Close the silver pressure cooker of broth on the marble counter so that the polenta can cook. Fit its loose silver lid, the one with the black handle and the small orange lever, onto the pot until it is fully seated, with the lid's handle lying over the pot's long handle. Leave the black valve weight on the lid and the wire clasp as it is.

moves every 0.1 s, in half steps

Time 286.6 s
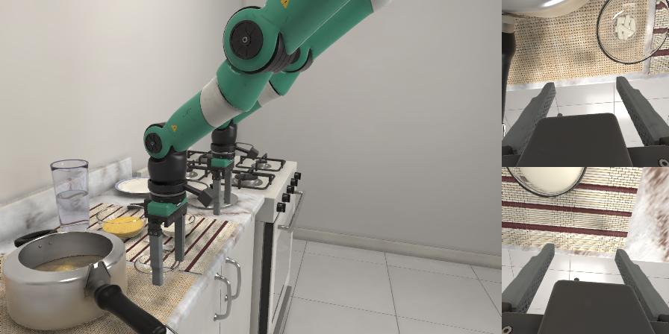C515 R479595494500600500525500597080e519491479 L460595410500600500525500597080e498491390

L500500500500500500460
R476492508502500508500e504504498 L475488513505500508460
R436478521508500522500e512514496 L439470532510500518460e504506498
R406462532512500534500e522524492 L406450549515500529462e509510497
R396450535514500538500 L399440554517500532500
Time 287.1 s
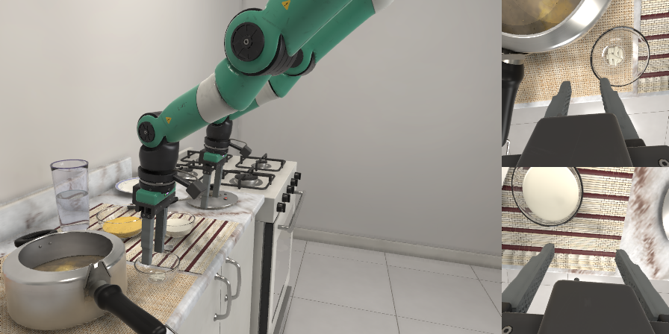C515 R467591498486599505525499597080e521493478 L448589416488599506526497597030e498492390

R401440536514500540500 L400432552518500535500
R407432533514500540500 L403424551518500535500
R418426528514500540500 L407416547519500536500
R430420524513500539500 L413412546519500536500
R446420517513500539500 L418406542519500536500
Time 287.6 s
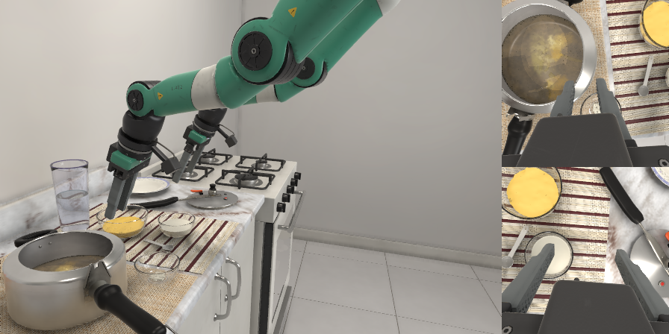C515 R448574504457589515526496596080e528499476 L427571428462590520527490596028e501495388

R465420513513500539500 L423398541519500536500
R488428504514500538500 L432390535519500536500
R512436496512500534500 L443384530519500536500
R540450486509500530500 L458382521518500538500
R565462477509500527500 L475384513520500539500
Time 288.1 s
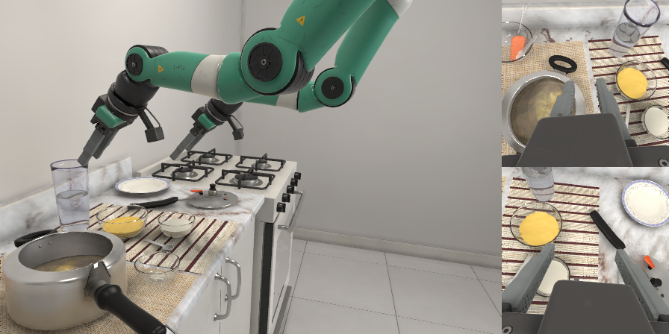C515 R447560505437574523527494596080e543509470 L414548435441574532531484594028e504498386

R588472471508500522500 L509418497517500532500
R601478465505500518500 L545468479510500521500
R607478464506500513500 L572522463
R608476462504500512500 L585558457500500500500
R583478471503500509500 L590572453497500493500
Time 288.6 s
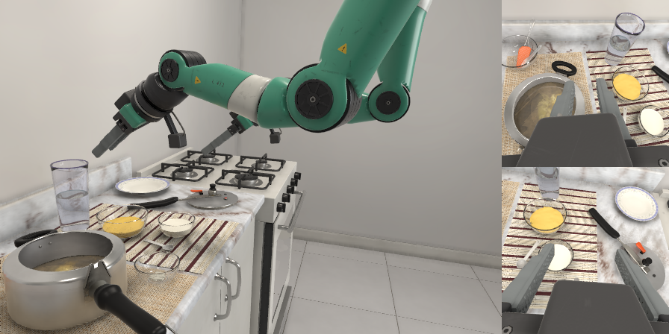C515 R471553496427563526528493596080e571515460 L426544429432563537533482593028e519508378

R547488483 L594574451495500492500
L595562449
L600546448
L604520446502500501500
L604494446504500505500
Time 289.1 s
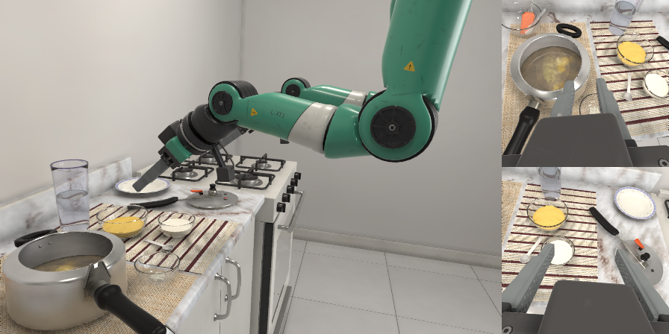C515 R475552495426562526528493596080e578515458 L448554417433565536533482593028e541515367

L579482458505500508500
L543486478
hold
hold
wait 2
B501500498
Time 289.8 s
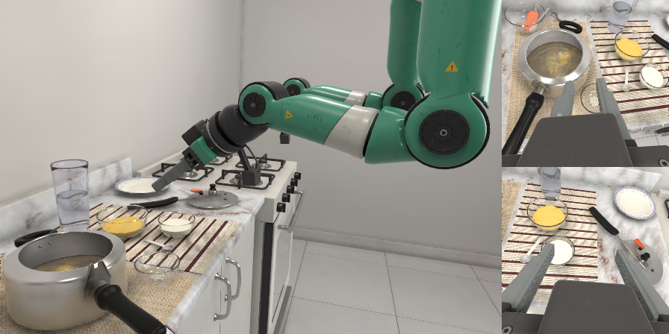C515 R475552495426562527529493596080e578515458 L456552412431562537533482592028e552515361

B505499491
B509498482
R499498502 B514497473
B519496465
B524495457
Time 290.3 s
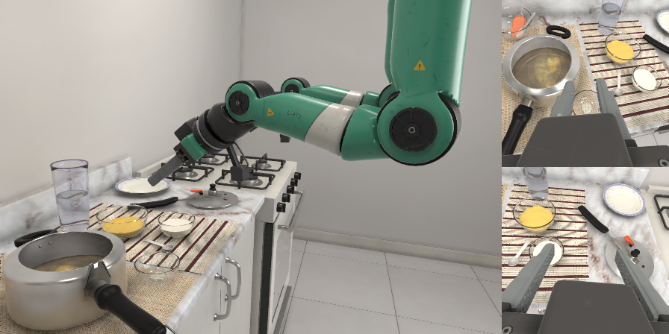C515 R477552503428562532535493593080e576515459 L452552422434562542540482590028e544515364

B528493449
B531492441
B534491434
B537491429
B540490425
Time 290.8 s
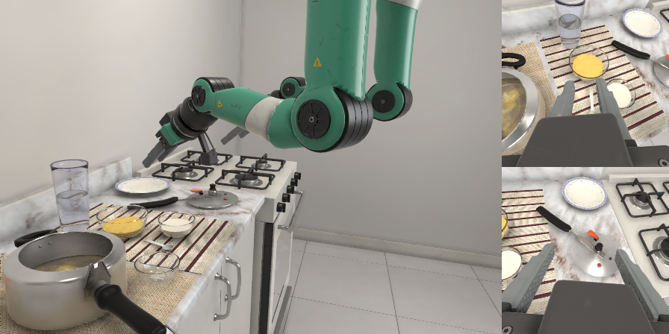C515 R482552525436562545552493585080e572515463 L443552450443562554556482581028e519515377

B542489421
B544488417
B545488415
B545488414
B545488414
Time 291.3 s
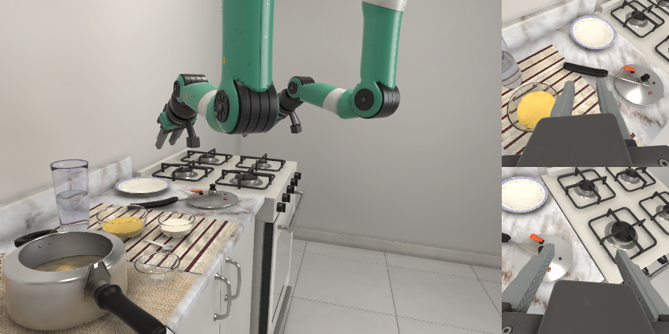C515 R501552558453562563577493564080e567515470 L440552500463562569579482558028e491515404

B545488415
B544488417
B543488419
B541489423
B538490428
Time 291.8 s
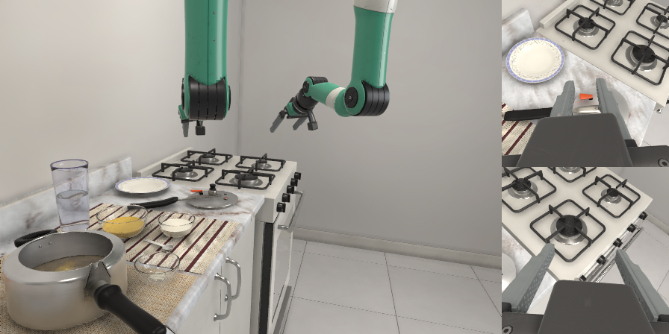C515 R528552582474562574592493538080e564515478 L452552545485562577593482532028e472515437

B535491433
L501500498 B532492439
B528493446
B524495454
B520496462
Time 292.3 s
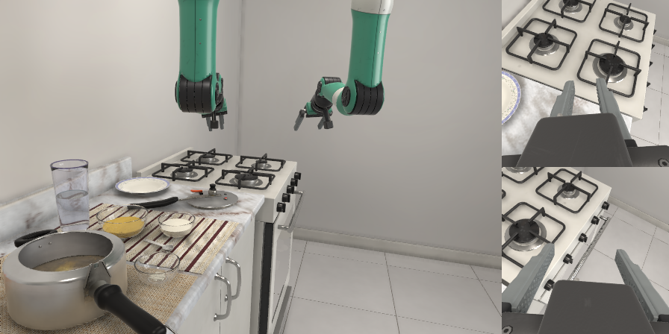C515 R550552593490562578598493518080e564515484 L468552573502562578598482512028e465515463

B516497471
B511497480
B506498488
hold
hold
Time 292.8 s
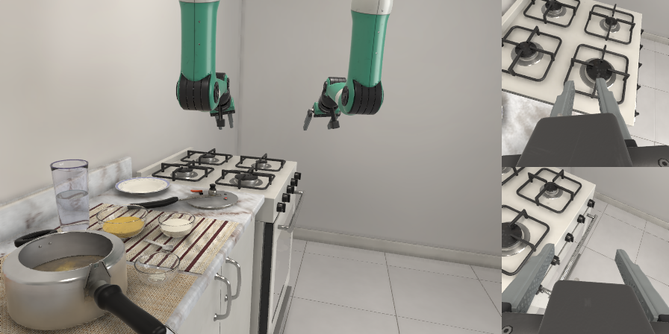C515 R558552595496562578599493511080e564515486 L475552581507562578598482505028e464515472

hold
hold
hold
L469484518511494509500
L437468538522486517500
L416454548531482525500
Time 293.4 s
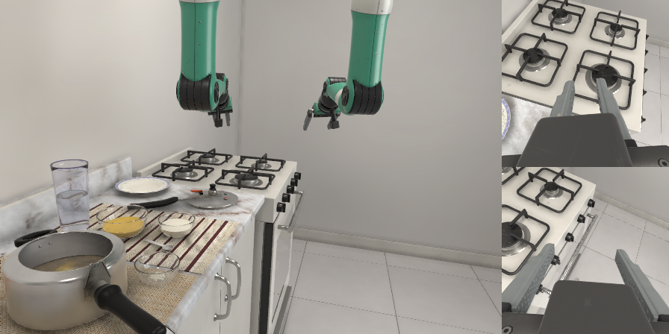C515 R558552595496562578599493511080e564515486 L470549584502558582599486508028e464515472

L414450544532482528500
L416444538533484531500
L421440534533484531500
L426436530533486531500
L433434526532488532500
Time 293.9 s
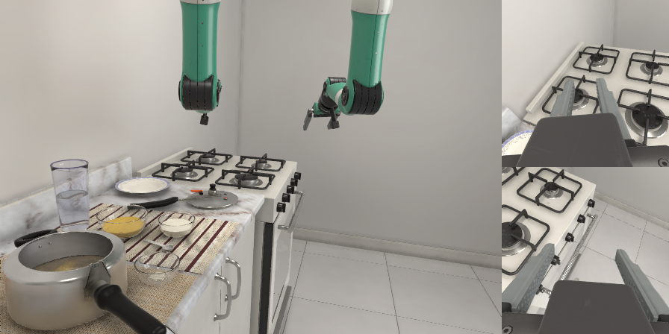C515 R558552595496562578599493511080e564515486 L452537593481533592598504519028e465515475

L441432521532492532500
L452432519530496534500
L465434518528502535500
L477440516524506537500
L493452515521512537500
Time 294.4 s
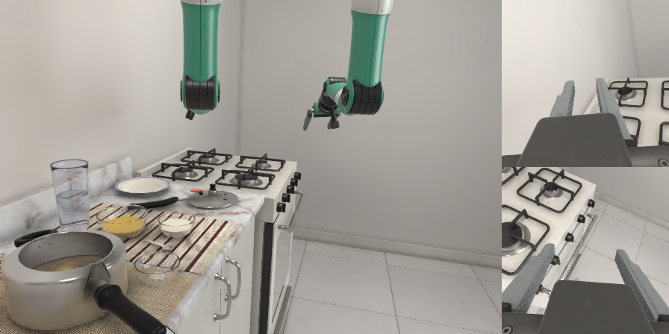C515 R558552595496562578599493511080e564515486 L442522598475505597594525523028e465515477

L507466514514516538500
L514482511508518532500
L515496510502516523500
L515506507496516517500
L515510507495514516500
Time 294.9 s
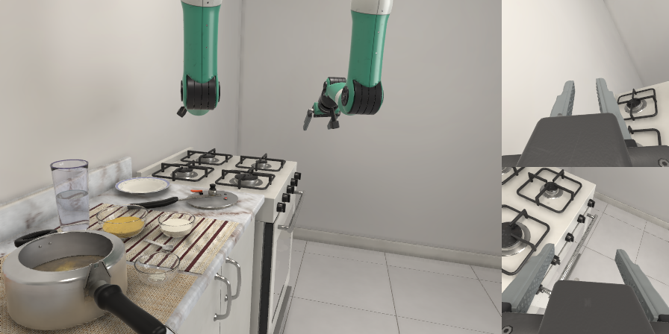C515 R558552595496562578599493511080e564515486 L444518600486494599589543515028e465515479

L518524505489518517500
L526542505483522522500
L528562501476526523500
L524576499470526524500
L517588492467524522500
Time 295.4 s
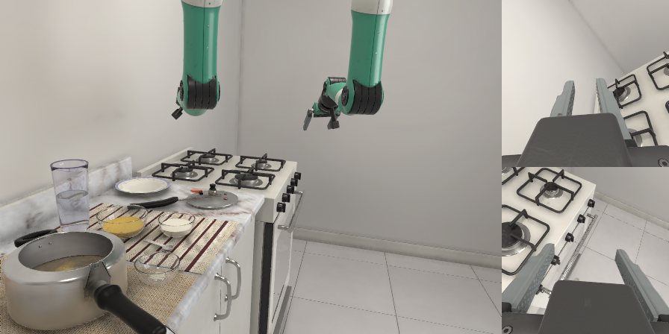C515 R558552595496562578599493511080e564515486 L449526601503505600582557495028e464515481

L511592483464520519500
L505596474461518516500
L501598469460518514500
L495598463460516514500
L492596457458516513500
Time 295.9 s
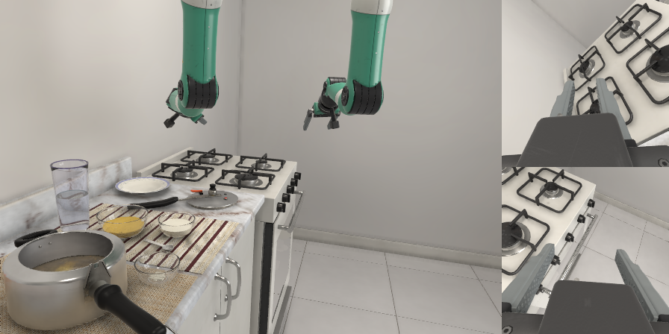C515 R558552595496562578599493511080e564515486 L451550595516537592569562463028e463515483

L490594449457514511500
L489592443459514509500
L490588434457514508500
L487584428457516508500
L488578423456516505500
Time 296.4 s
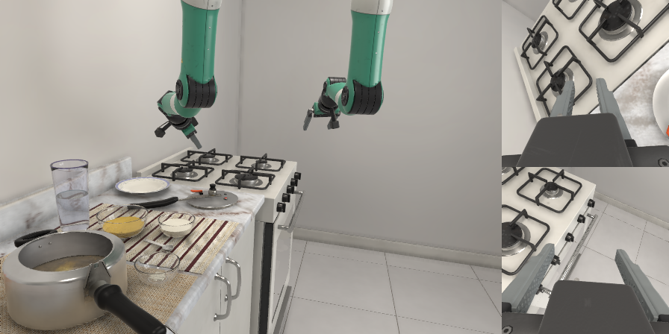C515 R558552595496562578599493511080e564515486 L448571582522566572558551436028e462515485

L488574419457516503500
L490566412457516501500
L491560406457516501500
L495552401456516498500
L499546399457516496500
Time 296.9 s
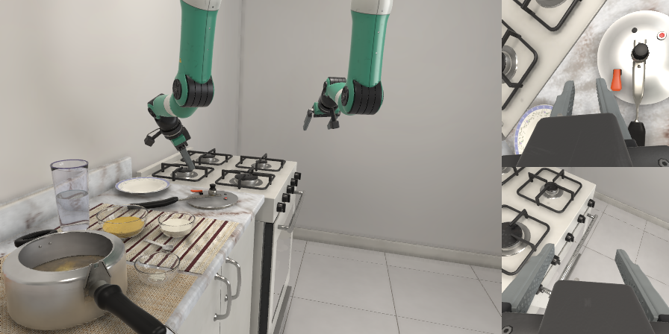C515 R558552595496562578599493511080e564515486 L446586561528585544548527417028e460514486

L501536398458518492500
L504528398460518488500
L503516421469514489500
hold
L501502487494504498500
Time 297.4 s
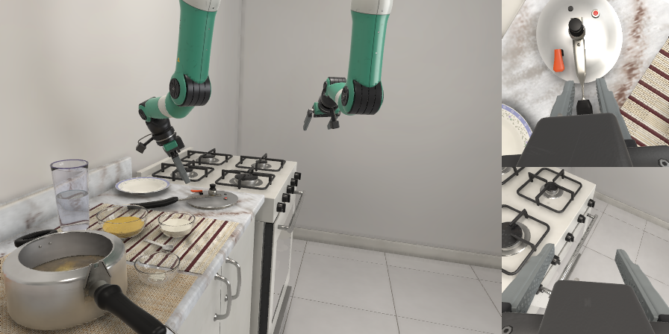C515 R558552595496562578599493511080e564515486 L446591542538591517539501408028e457514488

hold
hold
L520524520
L538546534499498502500
L539562535
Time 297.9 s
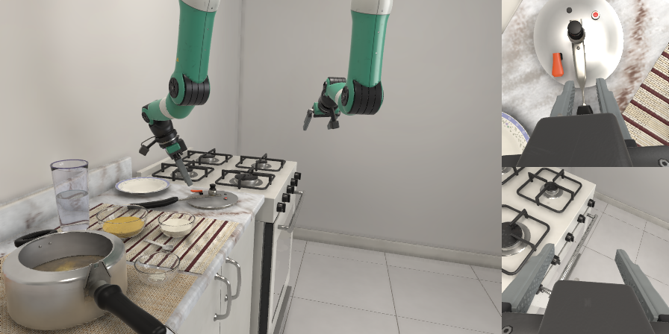C515 R558552595496562578599493511080e564515486 L449595545538591515539500408028e457514490

L525558521
L511552509
L502542504
L500534500
L499526502
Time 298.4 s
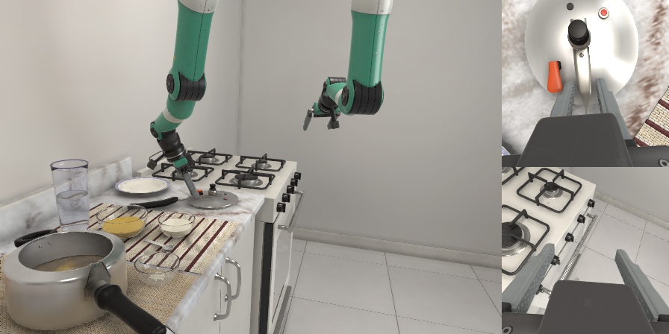C515 R558552595496562578599493511080e564515486 L452607547537591516539500408028e453512498

L500516500
hold
hold
L500504500500500500472
hold
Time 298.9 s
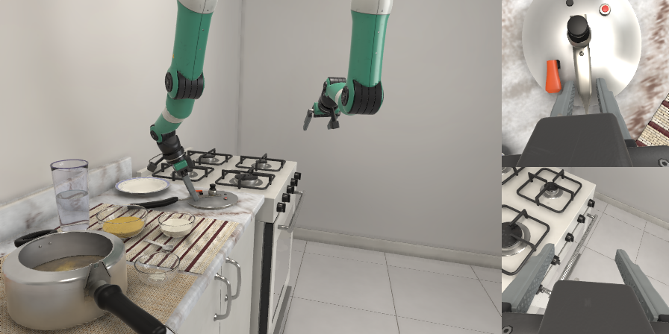C515 R558552595496562578599493511080e564515486 L452608547537591516539500408025e452511499

hold
hold
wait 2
L501480498
L501454498
L500426500
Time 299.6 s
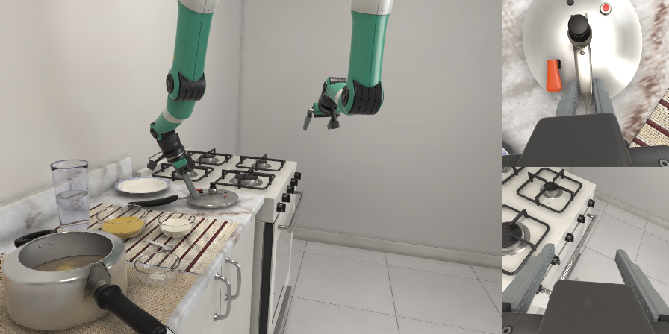C515 R558552595496562578599493511080e564515486 L452605547537592515539500408019e454512496

L499414497501498498500
L493412488501490498500
L486416477501482498500
L476432463501470498500
L471450453501462498500
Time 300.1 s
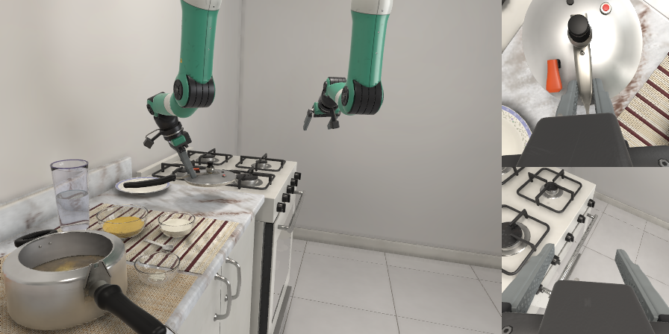C515 R558552595496562578599493511080e564515486 L450586544535592520549500413019e461515484

L470462447500456500500
L474468445500456500500
L476470444500456500500
L481474445500456500500
L484476447500456500500
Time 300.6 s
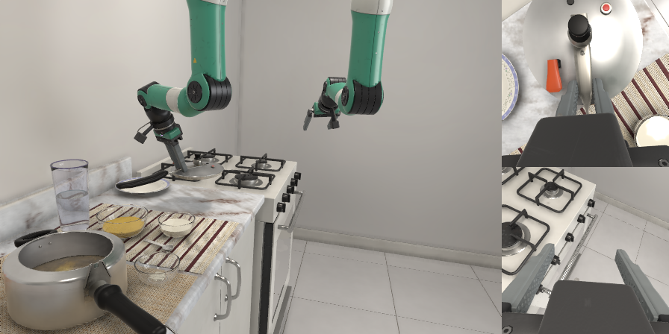C515 R558552595496562578599493511080e564515486 L444579531526591531576501435019e472514473

L487478446498456499500
L490480449501456498500
L494482451500456500500
L500486452500456500500
L502488453500456500500
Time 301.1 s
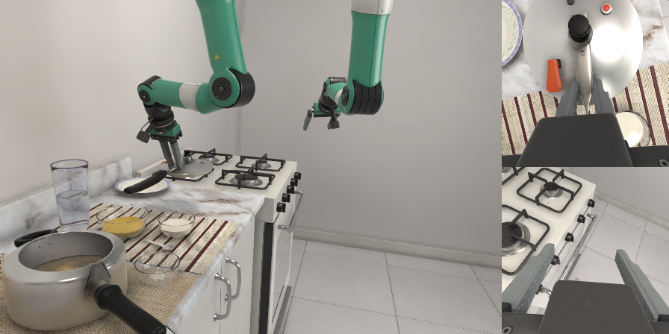C515 R558552595496562578599493511080e564515486 L442575520513591538594501465019e486511468

L506490454500456500500
L507490457500456500500
L510492459500456500500
L512492463501456498500
L517494466500456500500
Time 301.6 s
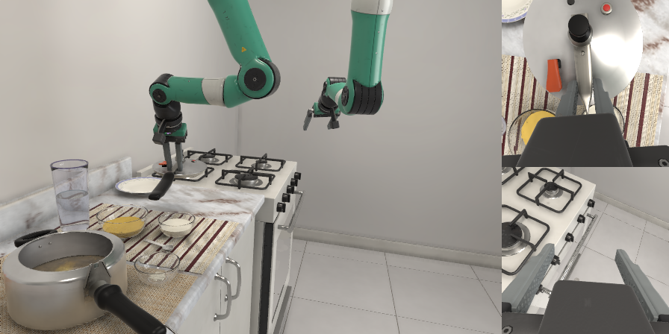C515 R558552595496562578599493511080e564515486 L444573510499591541600501500019e501505471

L519496467500456500500
L521498471500458500500
L519498474500460500500
L514498483498472499500
hold
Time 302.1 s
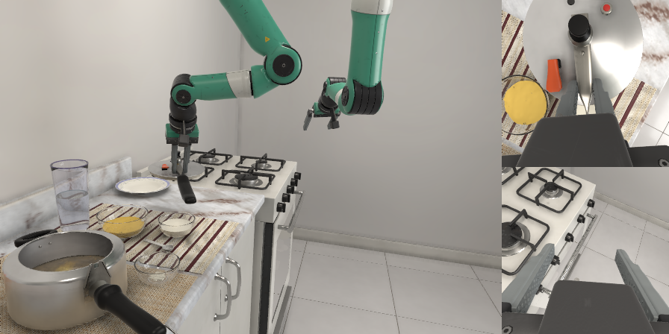C515 R558552595496562578599493511080e564515486 L448573503486591539595501532019e513498479

hold
hold
hold
B499500501
L500498500502500501500 B495502508
B487506520
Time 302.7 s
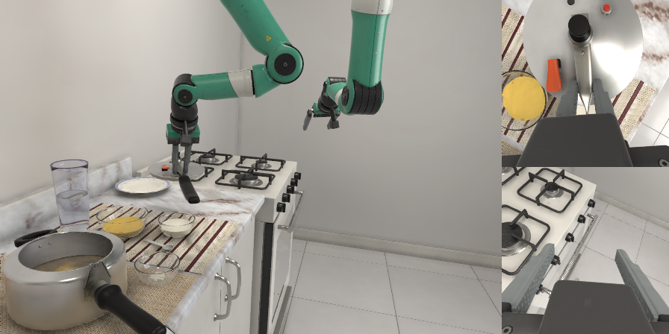C515 R557552595495562578599493512080e564515486 L448573502486591538594500534019e513497479

B476511535
B466515549
B459518561
B454520569
B450521574
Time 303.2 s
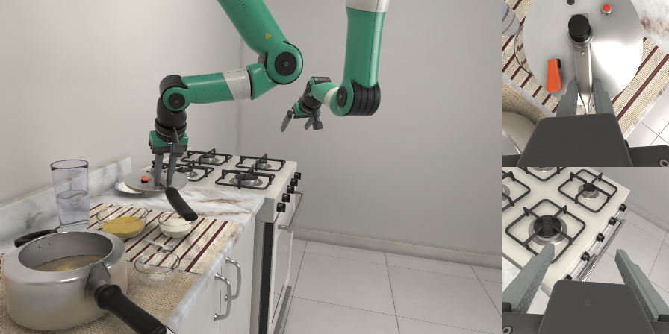C515 R535552584483562577596493527080e559515476 L442573475480591536588500548019e510497462

B448521576
B449521575
B453519570
B459517562
L501498503 B466515552
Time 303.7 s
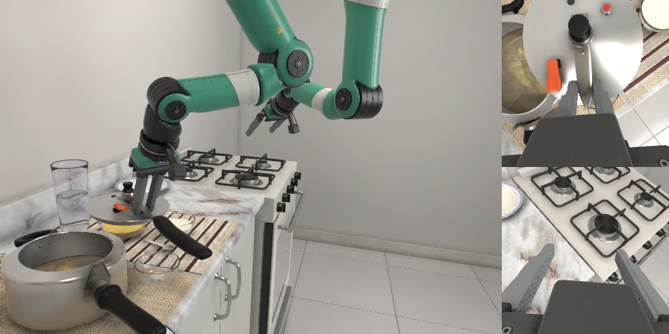C515 R502552557462562569585493553080e555515461 L443573426471591529571500571019e511497435

B474512539
B484507525
hold
hold
hold
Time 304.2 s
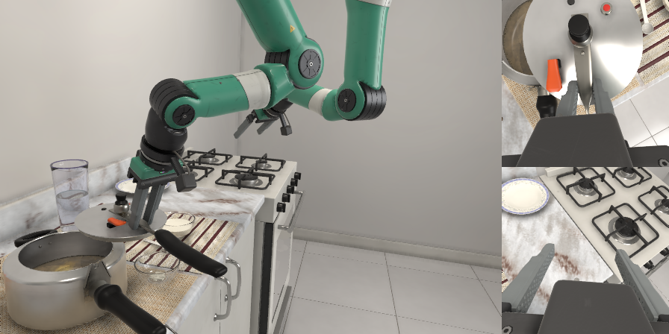C515 R494552548457562565580493560080e554515457 L446573413468591526565500576019e514497426

hold
hold
L463504483
L425510468499498497500
L400512456
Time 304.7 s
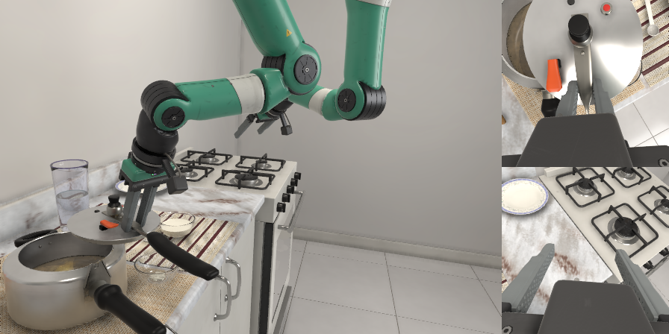C515 R494552548457562565580493560080e554515457 L440574410469591526564500576019e511501421

L403514461498498499500
L422518469500498500500
L438522474
L463526483
L479530491
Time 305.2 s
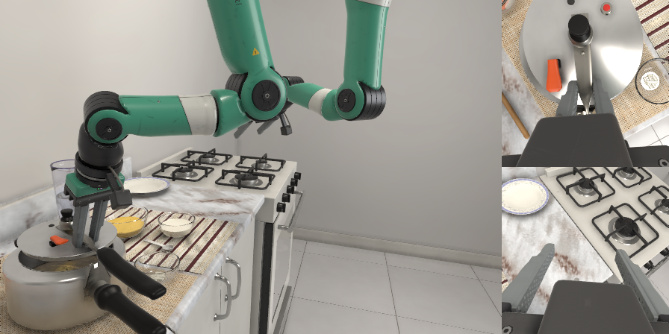C515 R494552548457562565580493560080e554515457 L424578404470592526564499577019e496511410

L495528497
L498524499
L500518500
L500512500
L498506499
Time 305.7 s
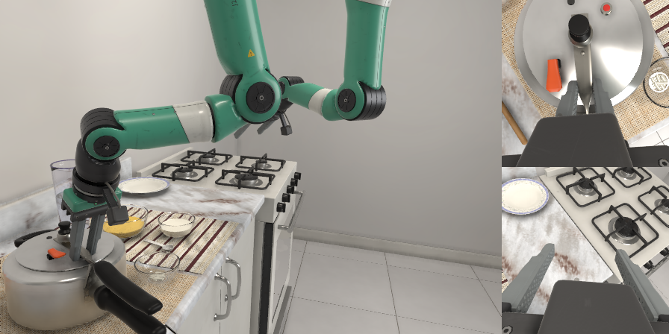C515 R494552548457562565580493560080e554515457 L422584403470592525564500577019e495511409

hold
hold
L500508500
L500512500
L500514500
L500516500
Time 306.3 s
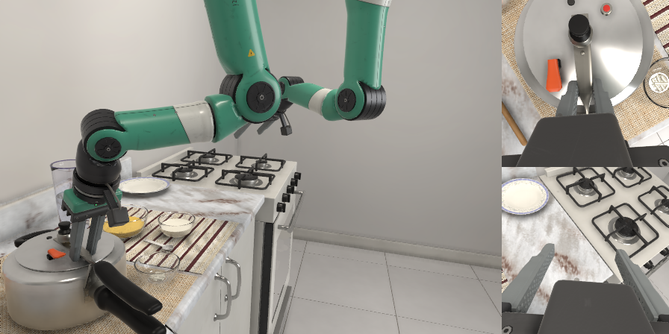C515 R494552548457562565580493560080e554514457 L422584403469591526564500577019e495511410

hold
L500516500
hold
hold
L498508499
L498502499
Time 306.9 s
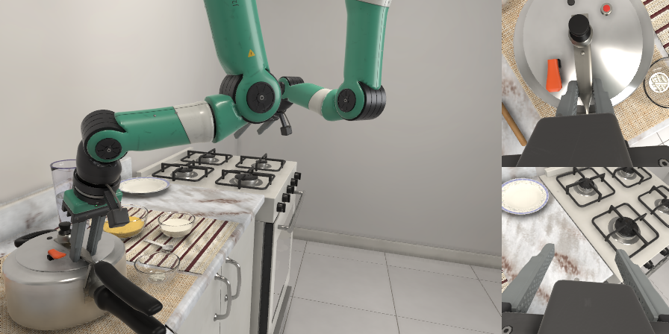C515 R494552548457562565580493560080e554515457 L422585403469591526564500577019e494511410

L498498499
L498494499
hold
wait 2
L498496499
L498502499500500500510
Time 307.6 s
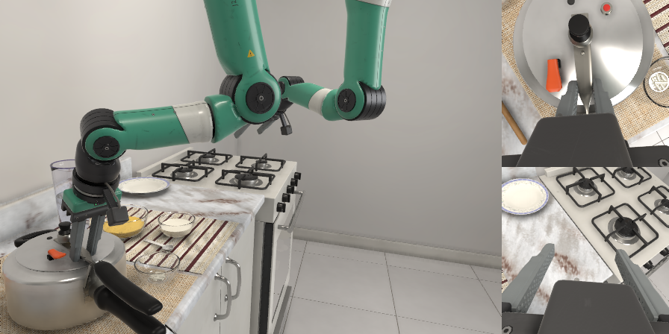C515 R494552548457562565580493560080e554515457 L422585403470592525564500577019e494511409

L498502499500500500507
hold
hold
L503500499
L507484497
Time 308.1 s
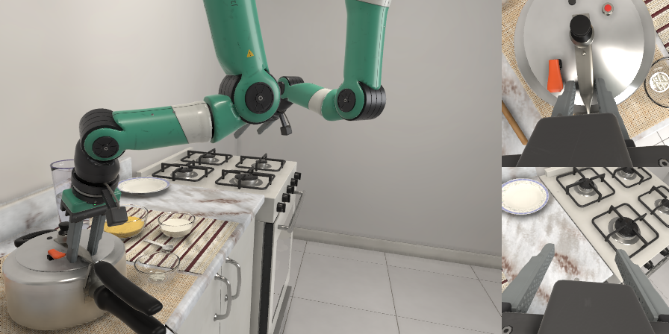C515 R494552548457562565580493560080e554515457 L422585403470592525564500577026e494511409

L512462496
L517436492
L524422492
L538414493
L552410498
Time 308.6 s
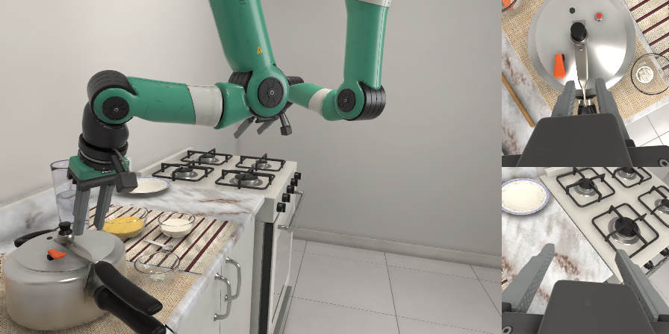C515 R494552548457562565580493560080e554515457 L428569401470592525564500577026e498509414

L560410499
L559416500
L542444501
L521474501
L506494502
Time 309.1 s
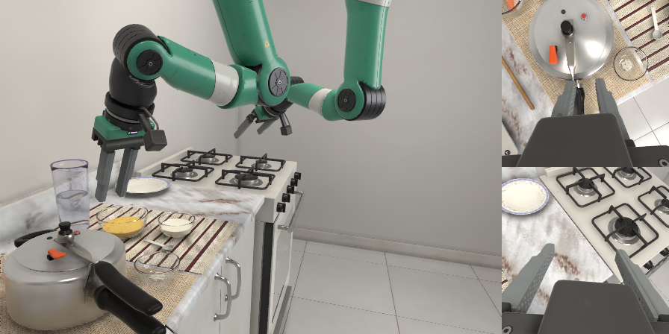C515 R494552548457562565580493560080e554515457 L437555401469592525563500577026e499505425

hold
hold
hold
hold
hold
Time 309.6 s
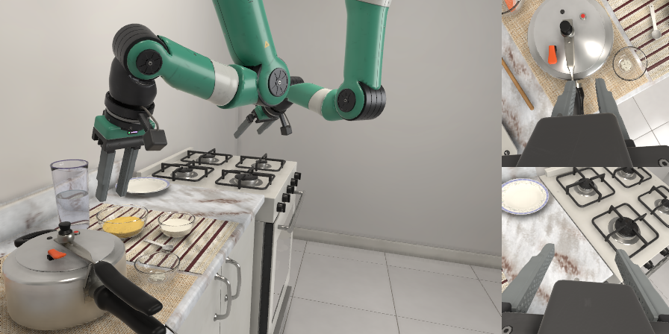C515 R494552548457562565580493560080e554515457 L437555401470592525564500577026e499506425

hold
hold
hold
hold
hold
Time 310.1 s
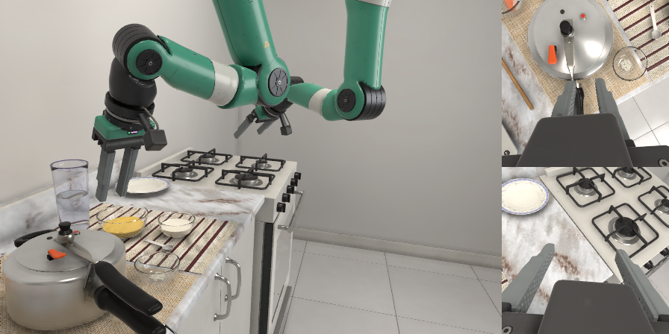C515 R494552548457562565580493560080e554515457 L437555401470592525564500577026e499506425

done
